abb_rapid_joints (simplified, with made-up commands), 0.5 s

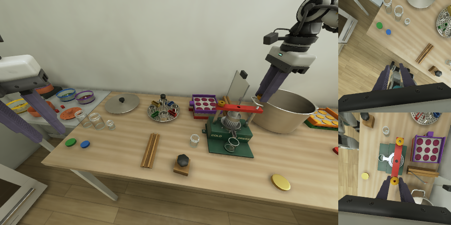R joints 123 46 -117 69 -68 97 117, 534 -369 253, 0 0 -100, 99 -14 0, 29. L joints 125 68 -92 119 -63 110 -90, 333 302 277, 0 0 -100, 57 -82 0, 36. Torso joints 404. Base. Head 0 41. Camera 154 0 500, 75 0 -66, 0 -100 0
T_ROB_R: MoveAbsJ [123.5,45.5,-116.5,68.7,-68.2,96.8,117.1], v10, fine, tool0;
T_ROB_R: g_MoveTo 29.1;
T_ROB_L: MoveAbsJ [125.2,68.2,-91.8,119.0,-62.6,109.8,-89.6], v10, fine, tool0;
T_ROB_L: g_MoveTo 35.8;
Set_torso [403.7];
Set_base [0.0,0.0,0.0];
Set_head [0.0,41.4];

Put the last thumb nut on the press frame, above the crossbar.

T_ROB_R: MoveAbsJ [121.3,48.0,-117.1,71.1,-69.7,93.8,116.9], v80, fine, tool0;
T_ROB_R: g_MoveTo 23.1;
